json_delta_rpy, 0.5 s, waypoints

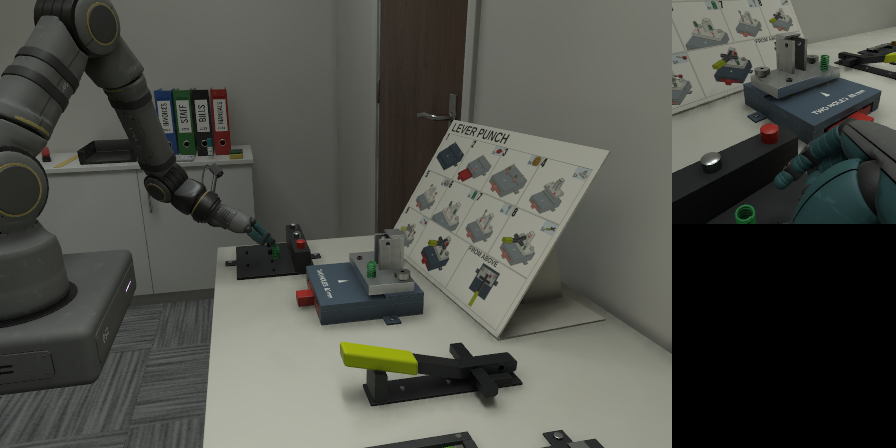R 407 266 52, 62 35 -71, 49 -87 0, 20, tips 13 17 105, 13 62 106, 5 37 62. Base. Camera 365 -678 385, 18 93 -31, 98 -20 -1

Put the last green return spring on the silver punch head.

{"arm": {"position": {"x": 18.7, "y": 10.3, "z": -22.2}, "thumb": {"thumb_x": 0.3, "thumb_y": -0.6, "thumb_z": 0.0}, "index": {"index_x": -0.4, "index_y": -0.8, "index_z": -0.1}, "middle": {"middle_x": 0.0, "middle_y": 0.1, "middle_z": 0.2}}, "base": {"forward": 0.1, "left": 0.0, "turn_left": 0.0}}
